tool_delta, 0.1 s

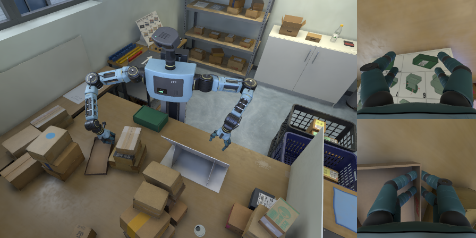R -440 1149 885, 33 93 16, 94 -34 3, 0, tips 18 -5 131, 19 9 132, -19 8 131, -19 -6 130. L 289 1024 788, -17 99 3, 76 15 -64, 81, tips 19 49 131, 19 -49 131, -19 -49 131, -19 49 131. Base. Camera 1186, 2 72 70, 100 -3 0

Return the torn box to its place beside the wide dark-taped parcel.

R456498493492499496500t500510495i500479489m500480489r500518490 L500500500500500500501t500500500i500500500m500500500r500500500 B500500500
